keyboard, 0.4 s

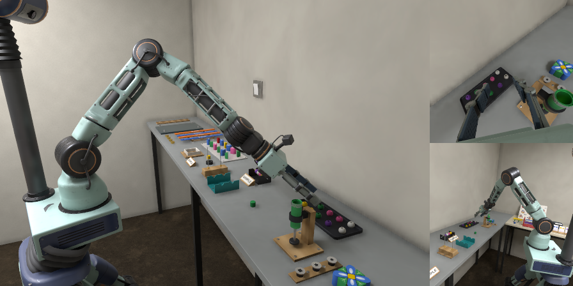R 273 395 757, 75 65 -13, -17 0 -99, 63. Base. Camera 516, -1 30 96, 100 3 0

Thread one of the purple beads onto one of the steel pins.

> d33 f49 w7 e3 x36
